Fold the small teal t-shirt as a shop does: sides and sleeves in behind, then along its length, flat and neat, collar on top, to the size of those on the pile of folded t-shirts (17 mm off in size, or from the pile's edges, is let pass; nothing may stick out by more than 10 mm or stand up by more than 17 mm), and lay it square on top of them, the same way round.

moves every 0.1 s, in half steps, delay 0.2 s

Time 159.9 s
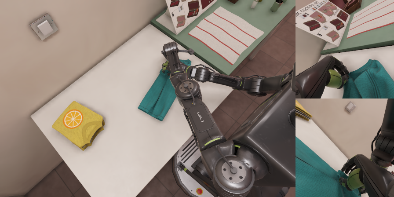C566 R518725394462585535423450538017t515531624i521562625m504564625r487560622l472561609e630710360 L529729424500600501487501401000t516455622i521442625m504443625r487446622l472444609e536661328

R482496511t500503500i500499500r500498500l500499500
Rt500507498i500496499m500498499r500499500
Rt501513496i500493498m500497499l500498500
Rt500498500i500501500m500499500r500501500l500501500
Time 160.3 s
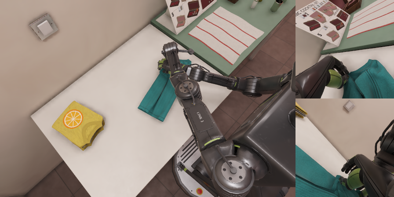C566 R514725398461584538424447538013t515534624i521561625m504564625r487559622l472561609e626710360 L529729424500600501487501401000t516455622i521442625m504443625r487446622l472444609e536661328

Rt500500501i500501500r500499500l500499500
R501498496t499492502i500504501m500502501r500503500l500503500
R504498493t500501500i500499500m500501500
R509496490498500499500t500502499i500498500m500499500
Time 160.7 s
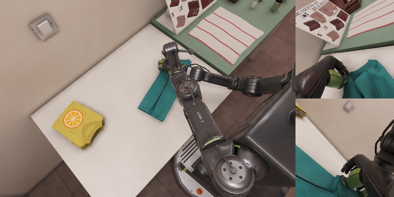C566 R514725397461584538424447538010t515536623i521560625m504563625r487559622l472561609e627710360 L530729424500600501487501401000t515455622i521442625m504443625r487446622l472444609e536661328

R514496488497498497500t500501500i500499500m500499500r500502500l501502500e513496511
R517496485t500495501i500503501m500500501r500503500l501503500e517496512
R520496483496498499500t500493502i500505501m500501501e519500506
R523494480496498499500t500493501i500505500m500503500r500503500l500503500
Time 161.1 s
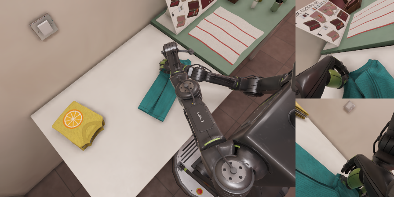C566 R517724395462585537423449538010t515536623i521560625m504563625r487562622l473564609e630710361 L530729424500600501487501401000t516455622i521442625m504443625r487446622l472444609e537660328

R527492481494496498500m500502500
R530490478494494498500t500496500i500503500m500502500r500502500l500502500
R534490477494492498500t500498500r500502500l500502500
R542490473492492498500t500497500i500503500m500502500r500503500l500503500
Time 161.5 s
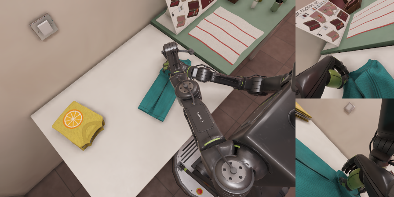C566 R523723391461586532422451538021t515529624i521565625m504565625r487565622l473567609e636710361 L530729424500600501487501401000t515455622i521442625m504443625r487446622l472444609e536661328

R549490471490492497500t500498500i500502500m500502500r500502500l500502500
R556492467491490495500t500497500i500503500m500503500r500502500l500503500
R563494465492490493500
R567494467492492493500t500498500i500502500m500503500r500502500l500502500
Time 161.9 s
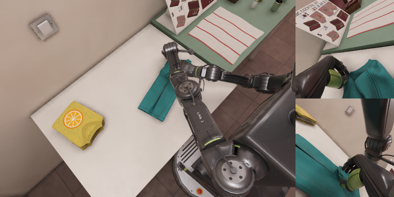C566 R534722385461589524418455536026t515526624i521568625m504567625r487568622l473570609e647708364 L530729424500600501487501401000t515455622i521442625m504443625r487446622l472444609e536661328

R563494472492492491500
R558490476493492489500t500498500i500502500m500502500r500502500l500502500e553468525
R553488479492494487500e543466530
R547486483492494487500t500498500m500501500r500502500e535468528
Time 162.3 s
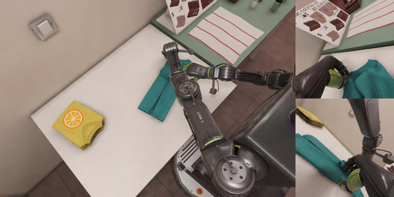C566 R548721379466592517414462533030t515524624i521570625m504570626r487570622l473572609e660703367 L529729424500600501487501401000t515455622i521442625m504443625r487446622l472444609e536661328

R543484489493494487500l500501500
R539484489493496489500i500501500m500501500l500501500
R532484491495496490500t500499500
R525488493496496492500
